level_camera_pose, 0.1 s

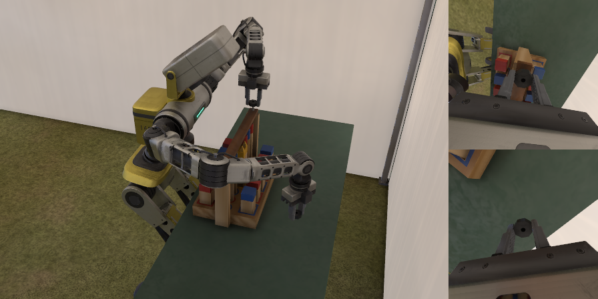R 241 1056 1142, 1 100 0, 79 -1 61, 32. L 111 867 1566, 0 100 0, 95 0 -31, 32. Base. Camera 1162, 0 57 82, 100 0 0
R560764536501600500579499561032 L528717641500600500595500469032 B500500500

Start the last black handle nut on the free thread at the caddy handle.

R549754538500600500561500579021 L528717641500600500595500469021
